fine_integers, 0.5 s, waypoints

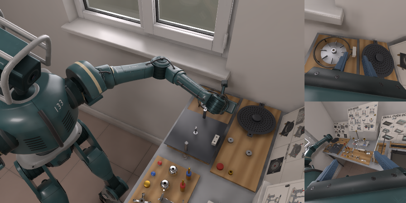R 315 -244 458, 56 68 -47, 73 -67 -10, 110. L 433 666 114, -11 75 -65, 99 15 1, 44. Base. Camera 779 -94 994, -51 45 -74, 70 71 -6
31540,-24360,45790,-21684,-8776,-12389,11000,43336,66566,11382,-15638,-18153,-7253,4352,0,0,0

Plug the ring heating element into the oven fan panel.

31552,-24359,45783,-21684,-8776,-12385,11000,43155,69856,9952,-14413,-19013,-6541,4352,-13,-1,3
